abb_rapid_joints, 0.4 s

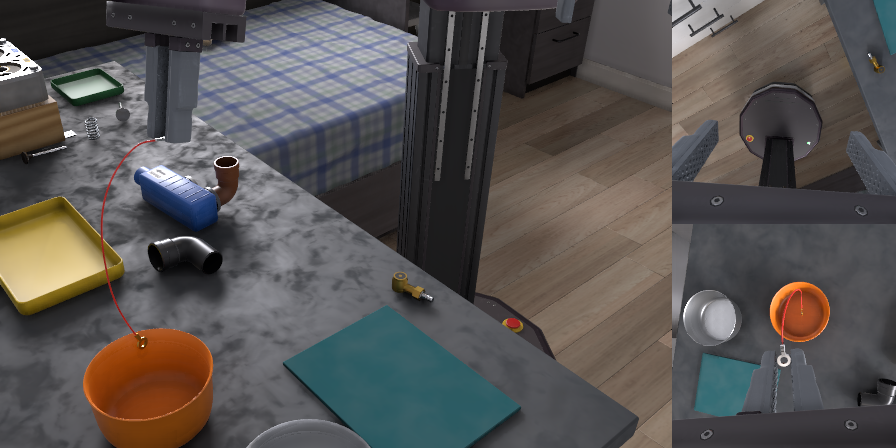R joints 136 49 -135 78 -75 15 156, 600 -433 293, 31 -14 -94, -66 -74 -11, 11. L joints 161 1 -139 102 -28 60 -166, 443 15 327, 0 0 -100, 0 -100 0, 110. Torso joints 753. Camera 1155 -351 564, -82 8 -56, 10 99 0
T_ROB_R: MoveAbsJ [136.3,49.2,-134.5,77.9,-74.8,14.6,155.6], vmax, fine, tool0;
T_ROB_R: g_MoveTo 11.3;
T_ROB_L: MoveAbsJ [160.5,1.0,-139.3,102.1,-28.0,60.5,-166.0], vmax, fine, tool0;
T_ROB_L: g_MoveTo 110.0;
Set_torso [752.7];

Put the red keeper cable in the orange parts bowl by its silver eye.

T_ROB_R: MoveAbsJ [130.9,54.0,-131.8,82.7,-72.8,9.2,151.8], vmax, fine, tool0;
T_ROB_R: g_MoveTo 6.8;
T_ROB_L: MoveAbsJ [160.4,1.0,-139.4,102.1,-28.0,60.4,-166.1], vmax, fine, tool0;
